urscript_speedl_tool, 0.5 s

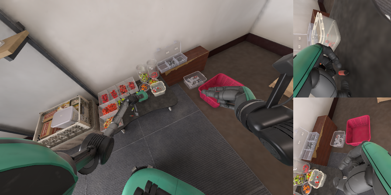R 149 317 209, -57 50 65, 82 38 43, 10, tips 15 29 125, 15 64 125, 6 44 75, -10 40 66, -22 39 60. L -181 698 461, -21 86 47, -92 0 -40, 14, tips 17 -26 106, 17 -68 107, 6 -43 75, -10 -40 66, -21 -39 59. Camera 711, -18 82 55, 98 22 0

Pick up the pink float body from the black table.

speedl(in_tool([0.000, 0.000, 0.000, 0.00, 0.00, 0.00]), a=5) # right
rq_move(228) # right
set_thumb([0.000, 0.000, 0.000]) # right
set_index([0.000, 0.000, 0.000]) # right
set_middle([0.000, 0.000, 0.000]) # right
set_ring([0.000, 0.000, 0.000]) # right
set_little([0.000, 0.000, 0.000]) # right
speedl(in_tool([-0.011, -0.011, 0.020, 0.00, 0.00, 0.00]), a=5) # left
rq_move(216) # left
set_thumb([0.000, 0.000, 0.000]) # left
set_index([0.000, 0.000, 0.000]) # left
set_middle([0.000, 0.000, 0.000]) # left
set_ring([0.000, 0.000, 0.000]) # left
set_little([0.000, 0.000, 0.000]) # left
